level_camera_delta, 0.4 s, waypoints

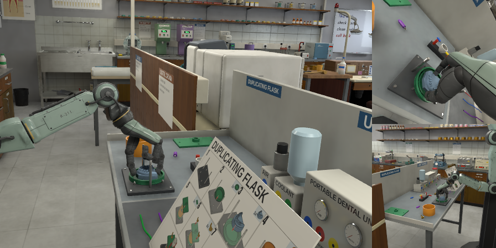R -110 425 1054, 2 99 -14, 97 2 24, 36, tips 19 18 149, 20 94 150, 8 54 76, -14 51 68. Base. Camera 465, 1 25 97, 100 -3 0

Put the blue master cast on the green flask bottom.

R500500500500500500501t500499500i500501500m500499501r500500500 B500500500
